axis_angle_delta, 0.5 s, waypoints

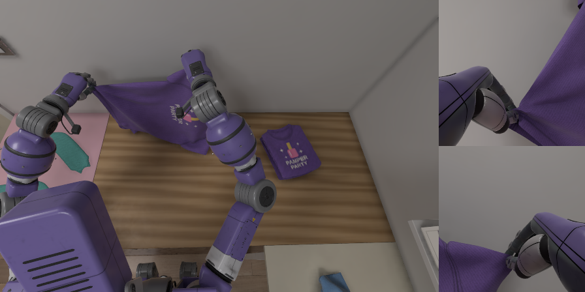R 727 -169 409, 71 0 -71, 67 34 66, 0, tips 15 48 121, 20 60 126, 4 57 125, -12 52 122. L 730 191 313, 67 0 -74, -69 38 -62, 0, tips 16 -47 121, 17 -59 125, 4 -54 124, -12 -52 122. Base. Camera 195 -225 903, 46 -3 -89, -2 -100 3

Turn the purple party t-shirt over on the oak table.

right position: 0.1 0.0 -0.1; thumb: 0.4 2.2 -1.2; index: -0.1 -2.3 -1.0; middle: 0.1 -1.0 -0.5; ring: 0.0 0.1 0.0
left position: -0.1 0.0 0.0; thumb: 0.3 -2.1 -1.2; index: 0.3 2.1 -0.9; middle: 0.0 0.6 -0.3; ring: 0.0 -0.1 0.0
base: -0.1 0.0 0.0
